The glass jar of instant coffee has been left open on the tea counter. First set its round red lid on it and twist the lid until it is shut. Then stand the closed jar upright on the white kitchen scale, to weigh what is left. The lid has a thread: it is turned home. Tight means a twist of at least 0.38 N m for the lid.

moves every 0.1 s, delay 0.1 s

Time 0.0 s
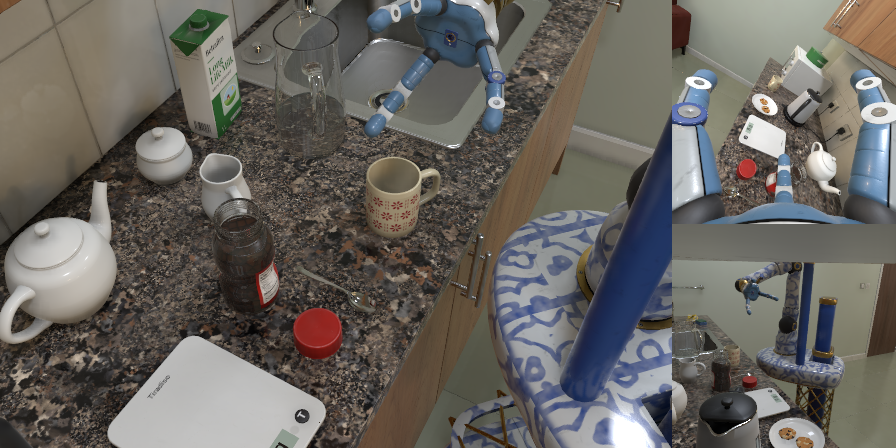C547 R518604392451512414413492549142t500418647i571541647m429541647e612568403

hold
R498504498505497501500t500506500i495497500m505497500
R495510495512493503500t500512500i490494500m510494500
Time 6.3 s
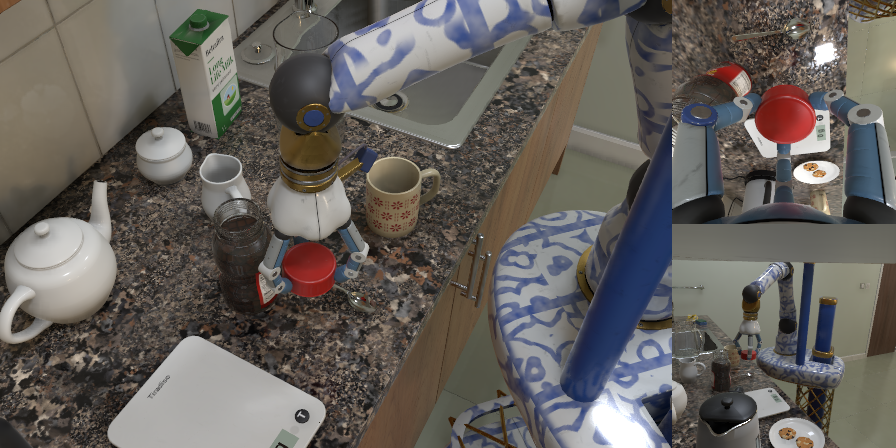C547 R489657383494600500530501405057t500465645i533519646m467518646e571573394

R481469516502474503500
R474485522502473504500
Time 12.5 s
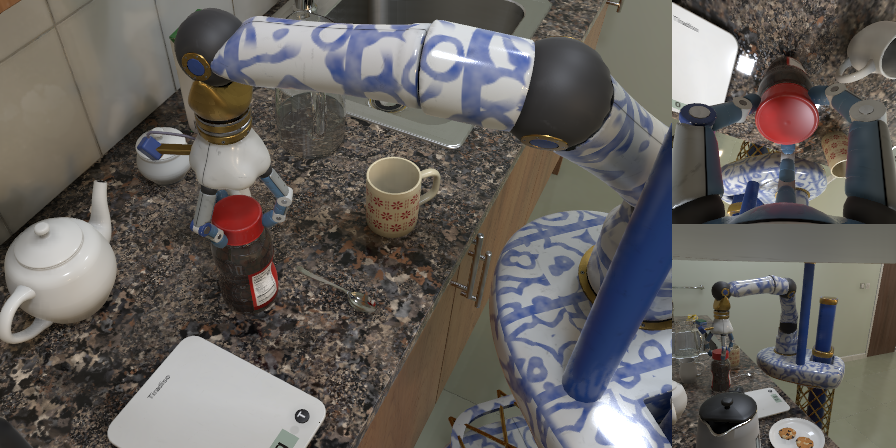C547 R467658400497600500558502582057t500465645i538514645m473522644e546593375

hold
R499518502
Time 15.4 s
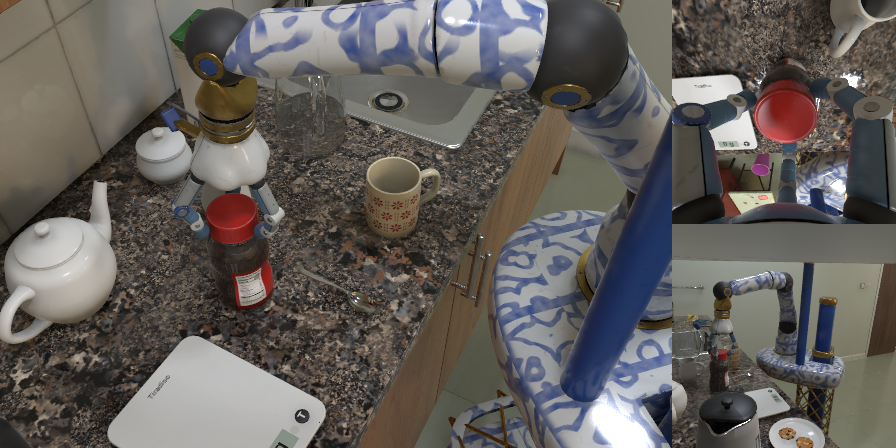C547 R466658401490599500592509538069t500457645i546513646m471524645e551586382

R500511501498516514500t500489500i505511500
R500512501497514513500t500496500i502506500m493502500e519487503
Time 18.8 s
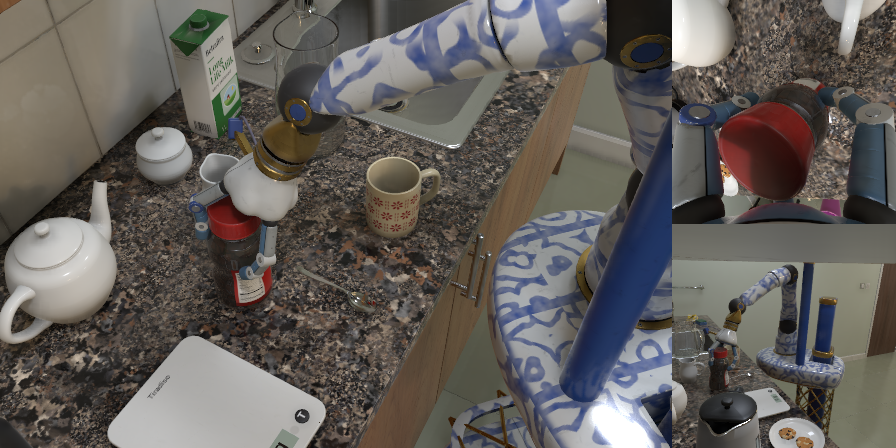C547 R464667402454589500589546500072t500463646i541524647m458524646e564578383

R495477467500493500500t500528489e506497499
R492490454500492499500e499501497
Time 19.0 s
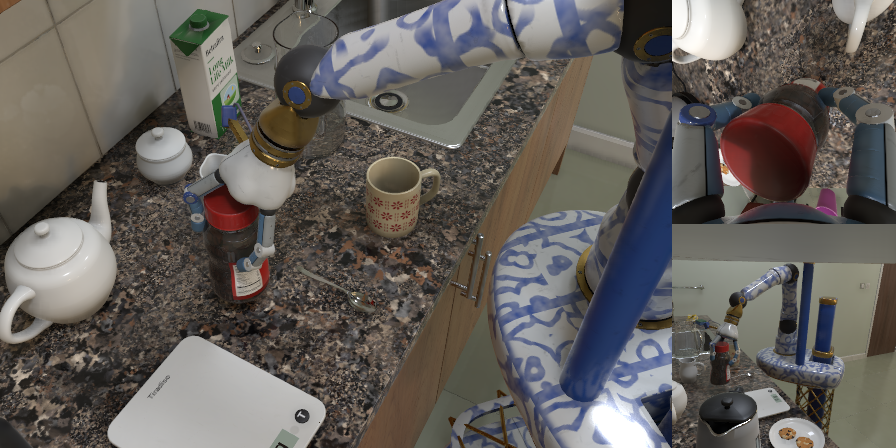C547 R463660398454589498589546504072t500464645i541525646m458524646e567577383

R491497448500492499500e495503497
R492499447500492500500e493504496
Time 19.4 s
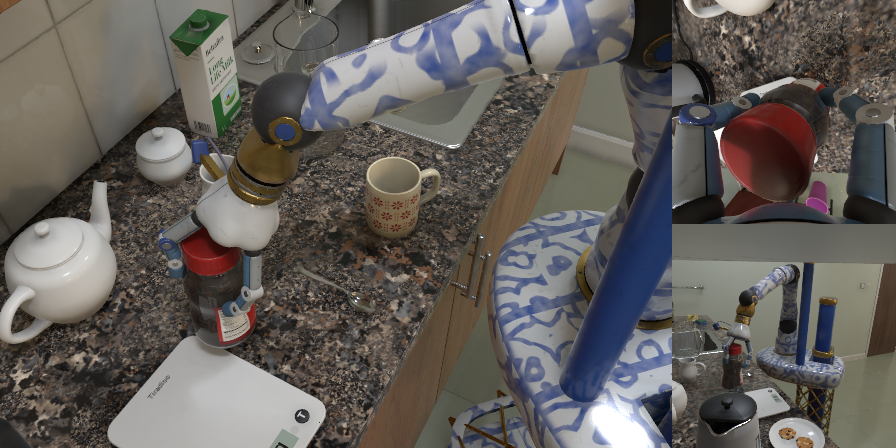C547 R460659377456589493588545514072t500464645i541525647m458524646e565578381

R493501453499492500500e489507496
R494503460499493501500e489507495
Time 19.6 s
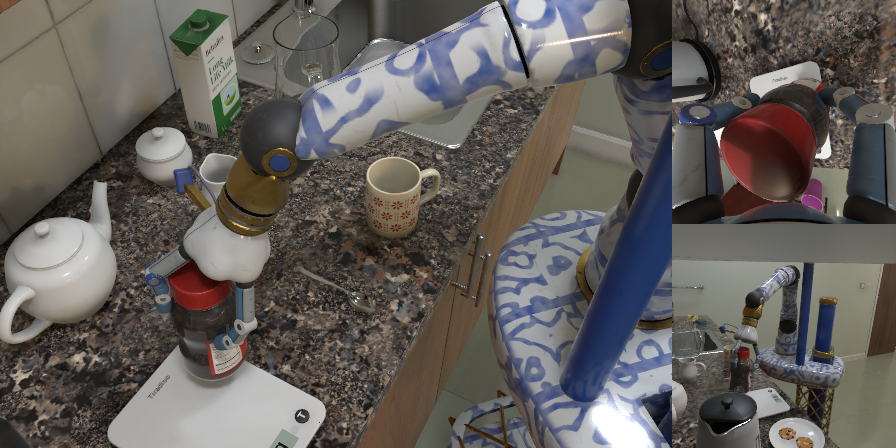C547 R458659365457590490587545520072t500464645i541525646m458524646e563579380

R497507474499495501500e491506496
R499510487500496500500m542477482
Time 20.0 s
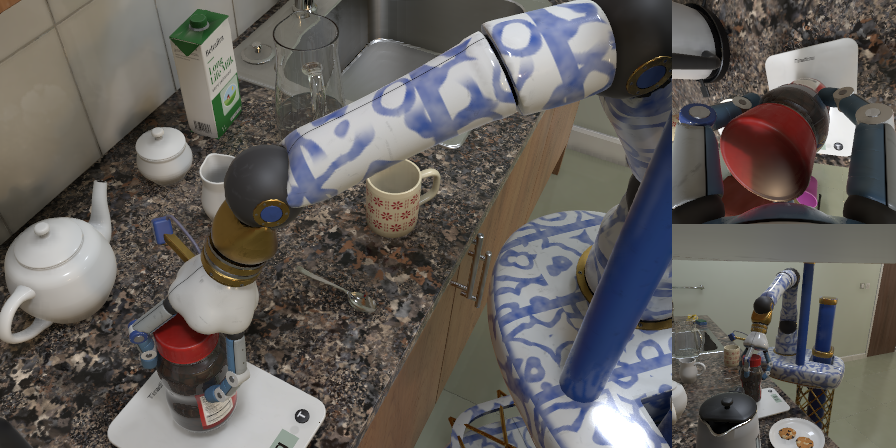C547 R456662353457589487585545527072t500464645i541525646m458524646e559582378

hold
R501498501
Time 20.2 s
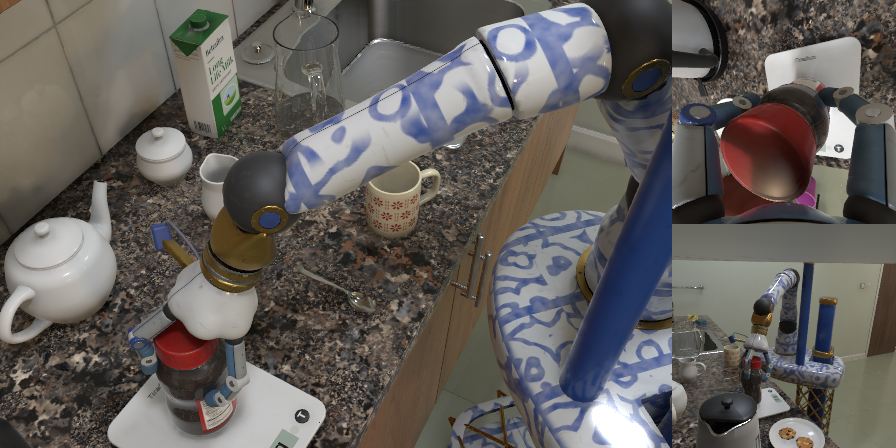C547 R456663352457589487585545528072t500464645i541525646m458524646e559582378

hold
hold
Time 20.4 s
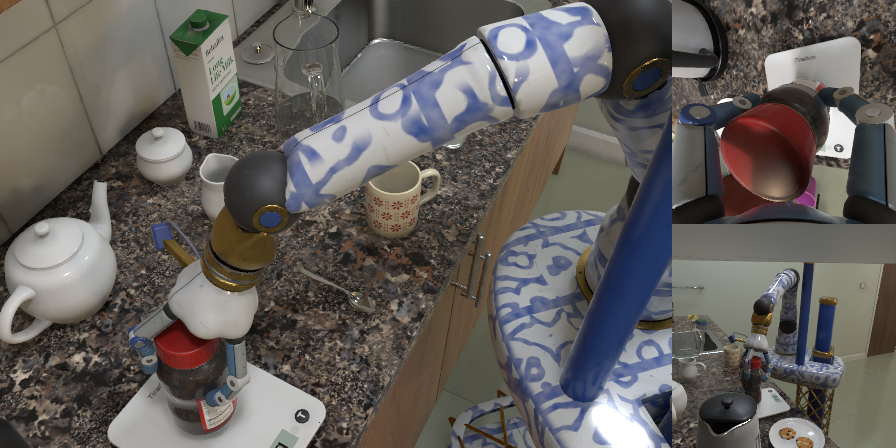C547 R456663353457589486585545528072t500464645i541525646m458524646e559582378

R499502500500500499500m543478482
R498506499501500497500
R498507499
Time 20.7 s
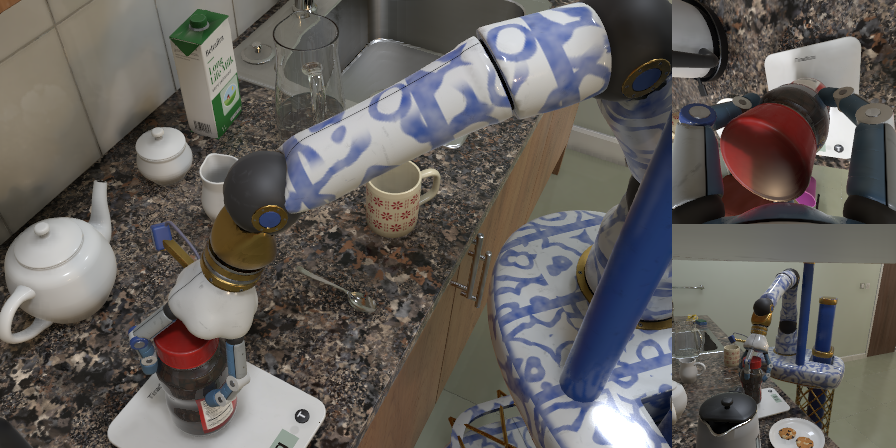C547 R456664353458590486585544528072t500464645i541525646m458524646e558583378

R499504500
R501501501
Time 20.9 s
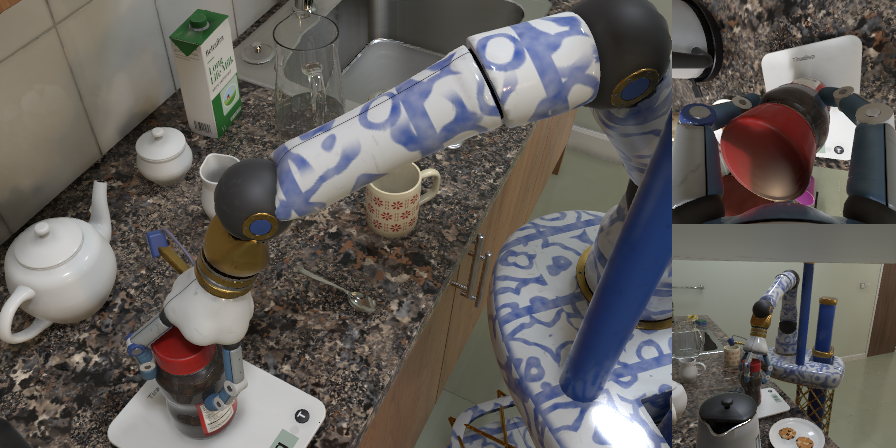C547 R455666352460591487586542528072t500464645i542524646m459525646e557584377

hold
Ri457476480
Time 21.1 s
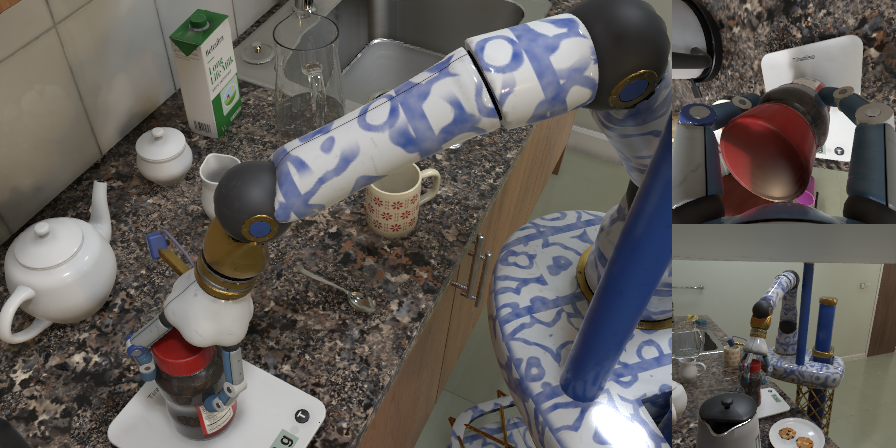C547 R455666352460591487586542528072t500464645i542524646m459525646e556584377

hold
R500501500t500521493i466481488m533483489
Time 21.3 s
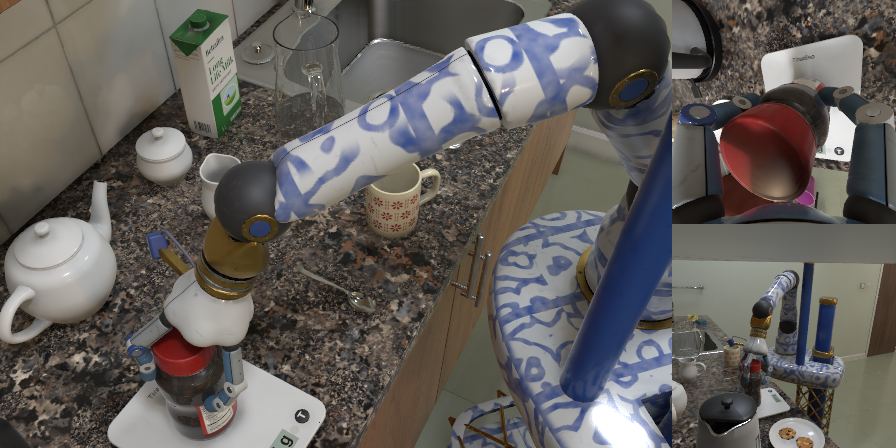C547 R455666352460591487586542528072t500464645i542524646m459524646e556584377

Rt500507498i488493498m512494498
R501500500t500499500i501500500m500500501
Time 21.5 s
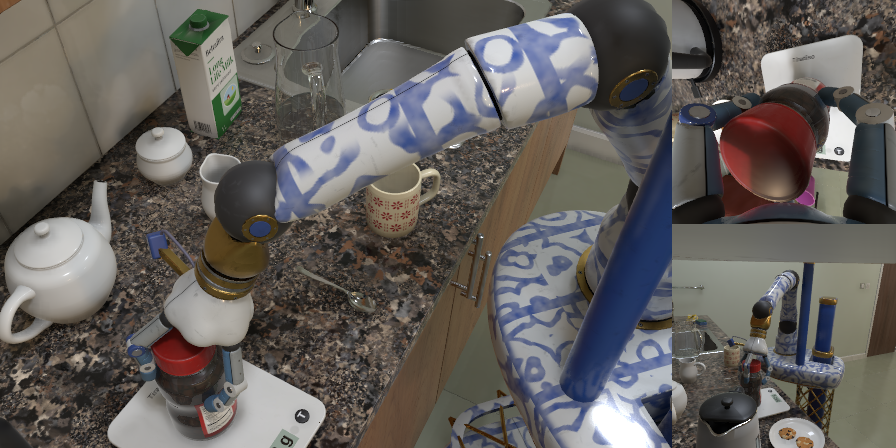C547 R455666352460591487586542528072t500464645i542524646m459524646e556584377

Rt500499500i501501500m499501500
Rt500499500i501501500m499501500
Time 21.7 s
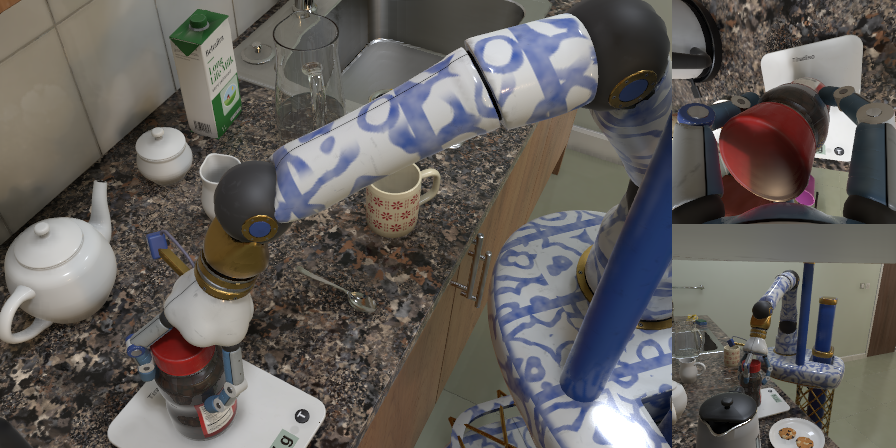C547 R455666352460591487586542528075t500462645i543524647m458525646e556584377

Rt500499500i501501500m499501500
Rt500493500i504503500m496503500
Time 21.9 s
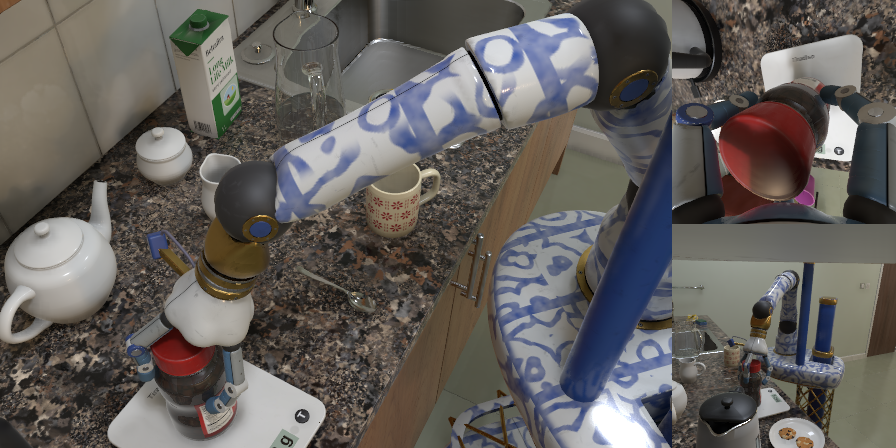C547 R455666352460591487586542528077t500460646i544525647m457525647e556584377

Rt500482501i510506500m491506500
R500497500t500478501i513508500m487507500
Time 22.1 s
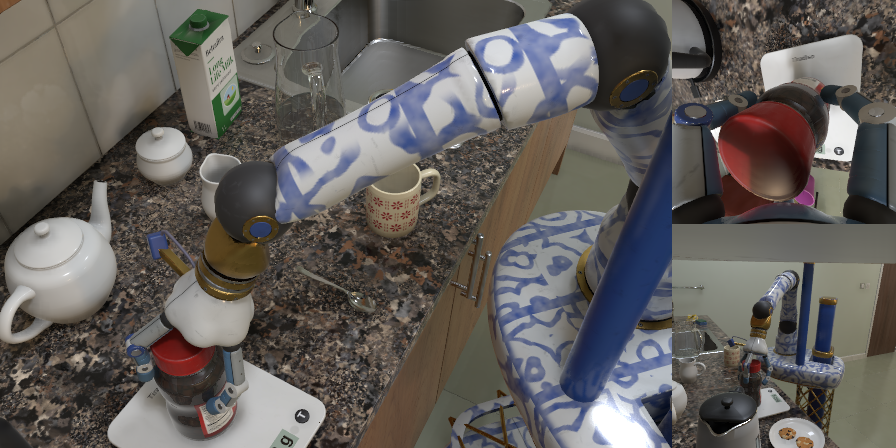C547 R455666352460591487586542528080t500459646i545526647m456526647e556584377

R500488500t500479501i515508500m485508500
R501477501t500487500i510506500
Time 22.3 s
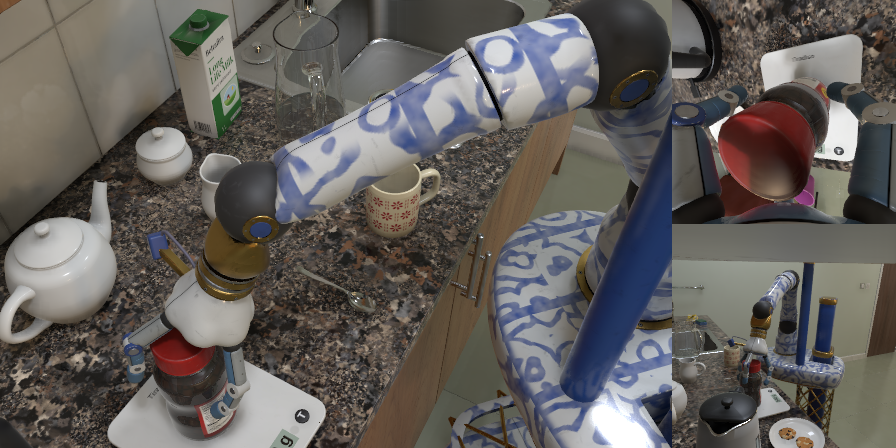C547 R455666352460591487586542528101t500444647i553530647m449530647e557584377

R503468501i504502500m495503500
R506463502i499500500m500500499
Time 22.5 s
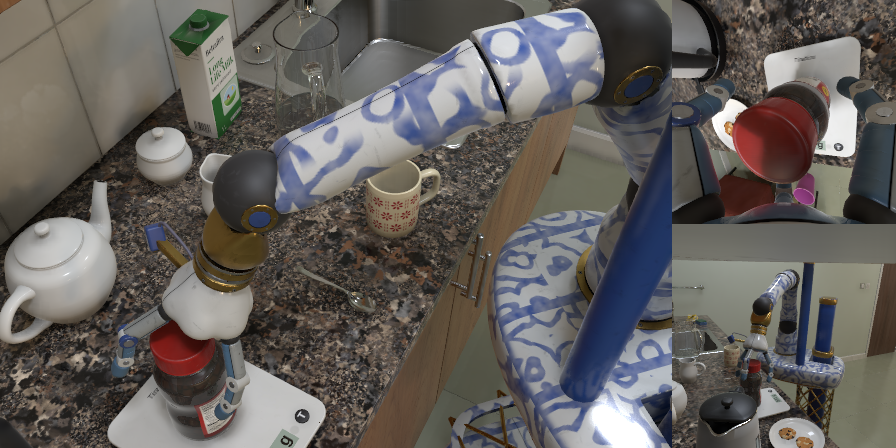C547 R456661352459591487586542528121t500434647i561535647m440535647e558583378

R510470503i498499500m501499500
R507485502
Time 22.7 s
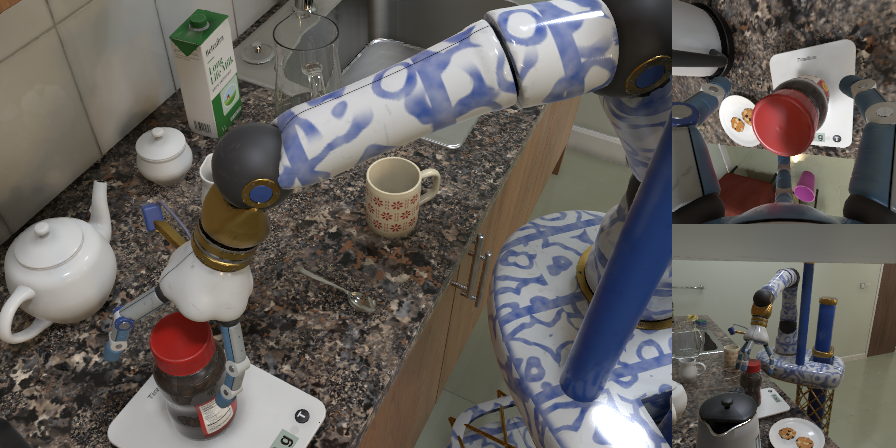C547 R457654353459590487586543528123t500432647i561535647m439535647e560581379

R502497501
hold
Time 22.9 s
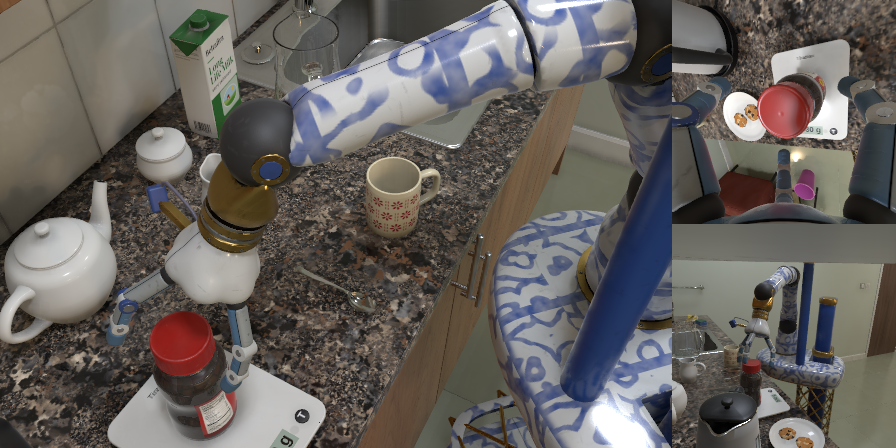C547 R459650353459590487586543528122t500431647i560535647m440535647e562580380

hold
hold
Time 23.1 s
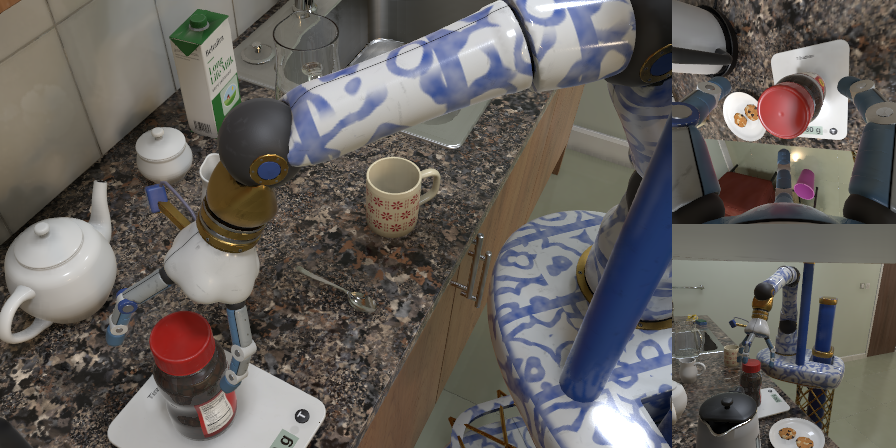C547 R458650353460591487586542528122t500431647i560535647m440535647e562580380

R500490501
R500480504
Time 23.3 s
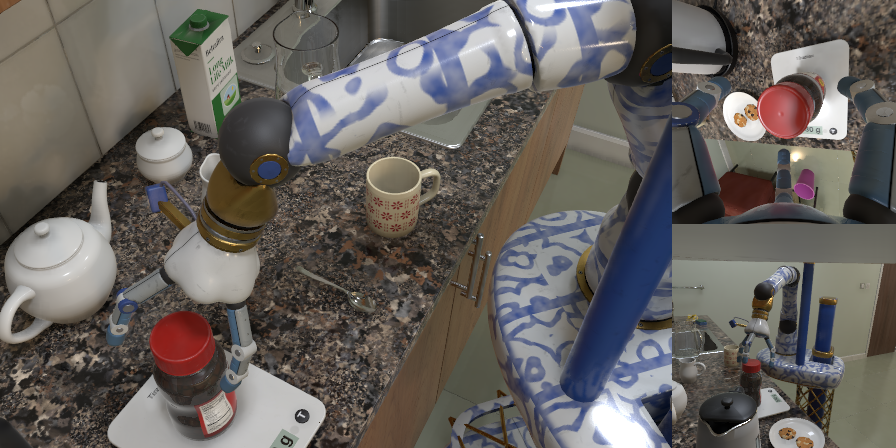C547 R459650353460591487586542528122t500431647i560535647m440535647e562580380

R502471511
R504466517
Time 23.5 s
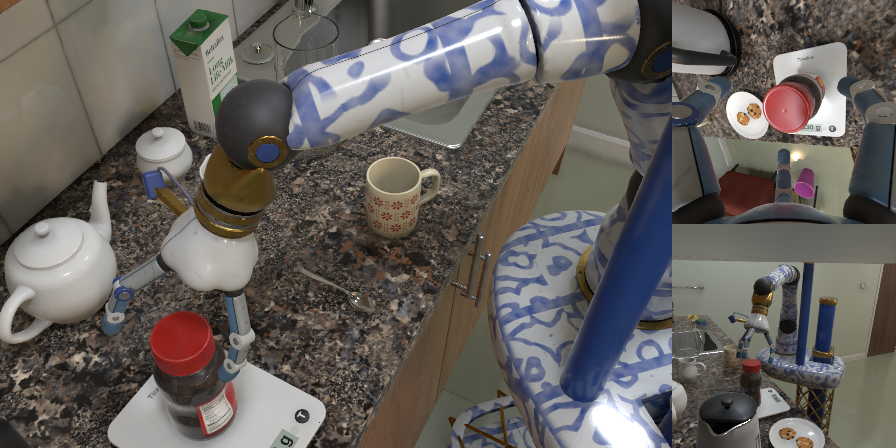C547 R459644355460591487586542528122t500431647i560535647m440535647e563579380

R507469526
R510476532
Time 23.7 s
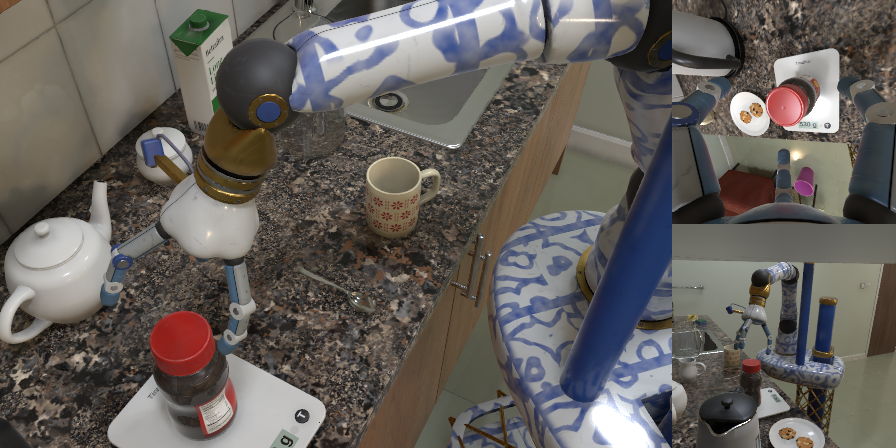C547 R460637359459590487586543528122t500431647i560535647m440534647e564578382

R509484529
R507490521
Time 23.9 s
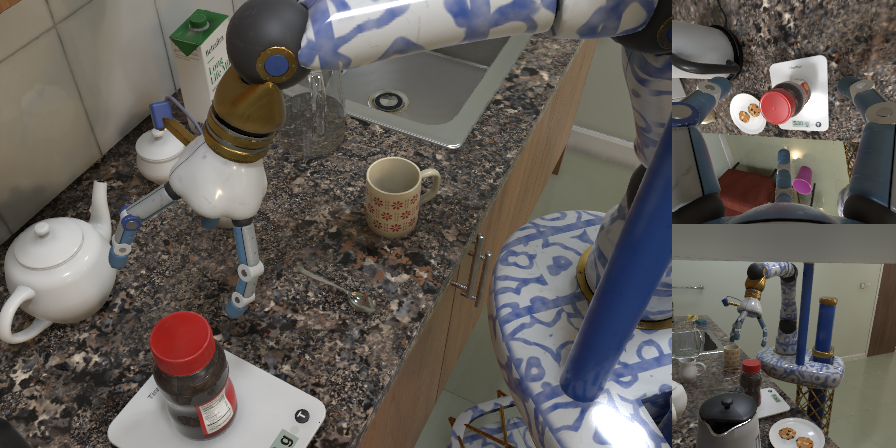C547 R462632366459590487586543528122t500431647i560535647m440534647e567576386

R503494511
hold
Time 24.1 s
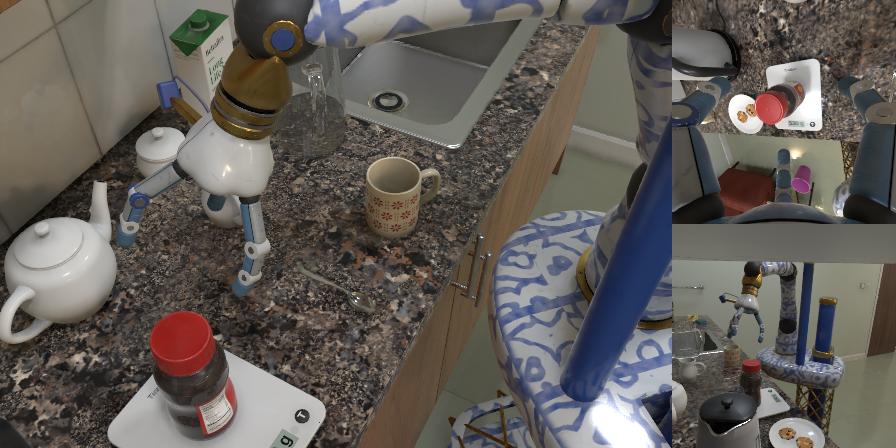C547 R463631370459590487586543528122t500431647i560535647m440534647e569575388

hold
R500500500
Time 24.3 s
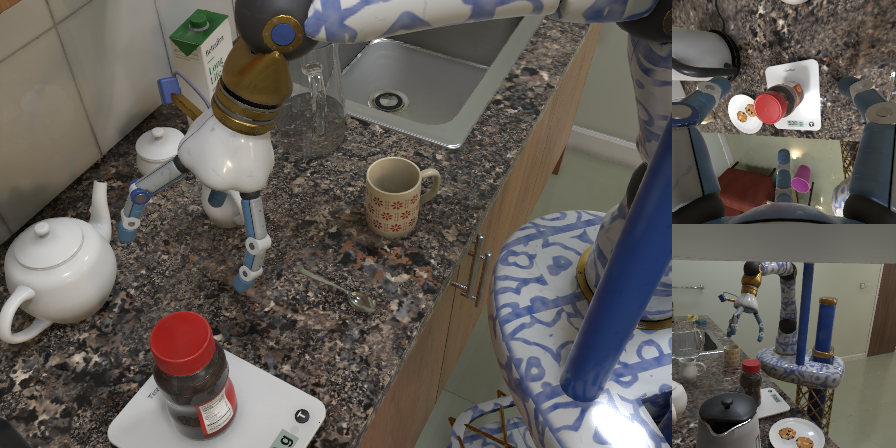C547 R463630370460591487586542528122t500431647i560535647m440534647e569575388

hold
hold
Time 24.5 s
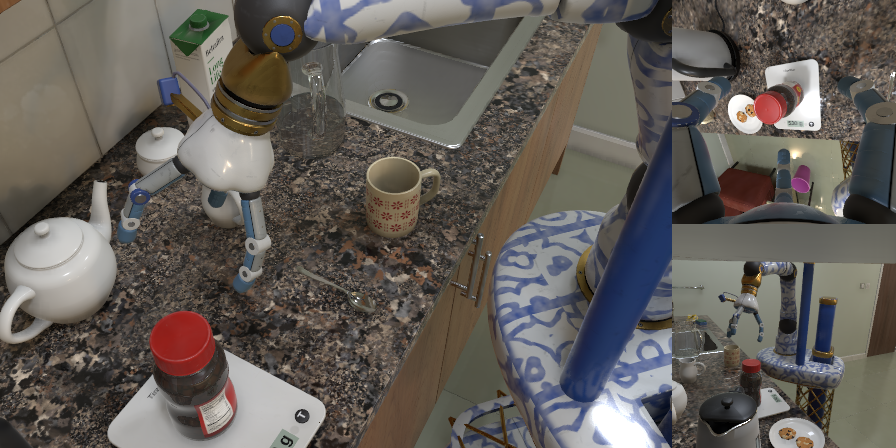C547 R463630370460591487586542528122t500431647i560535647m440534647e569575388

hold
hold
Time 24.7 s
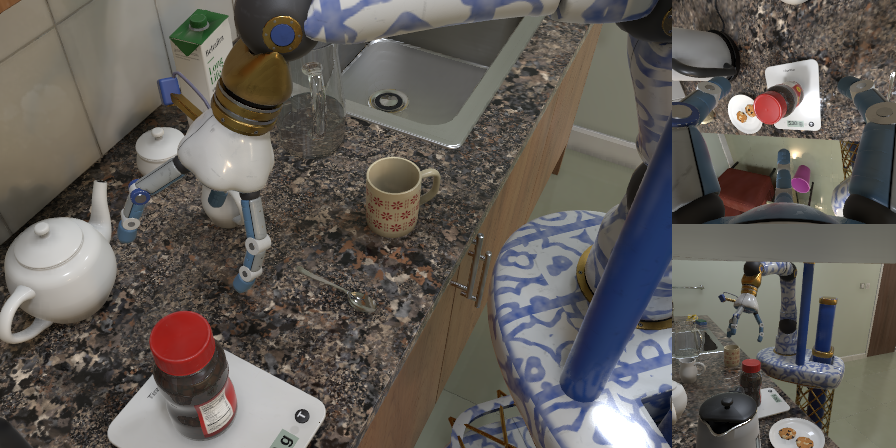C547 R463630370460591487586542528122t500431647i560535647m440534647e569575388

hold
hold
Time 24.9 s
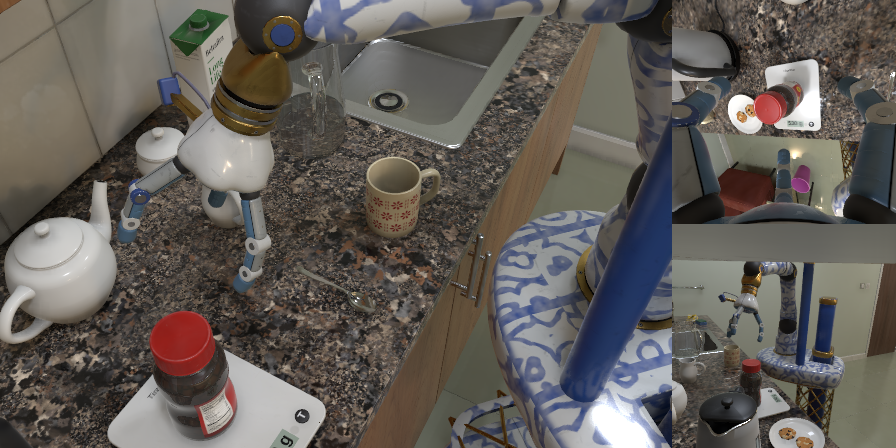C547 R463630370460591487586542528122t500431647i560535647m440534647e569575388

hold
hold
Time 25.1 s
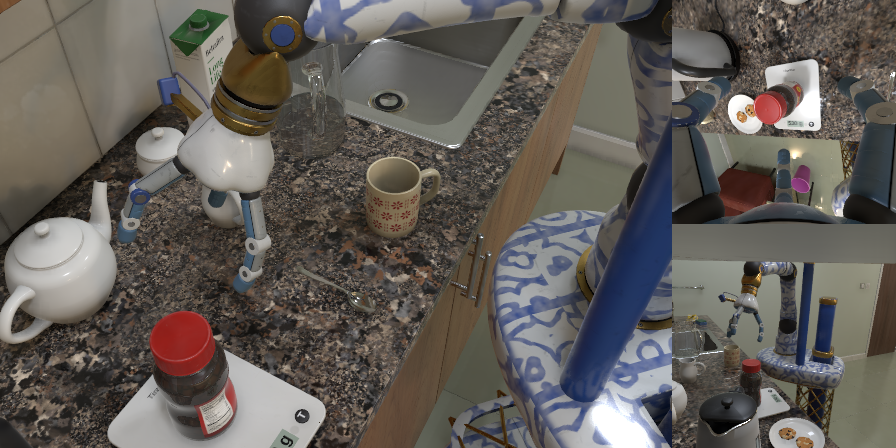C547 R463630370460591487586542528122t500431647i560535647m440534647e569575388

done
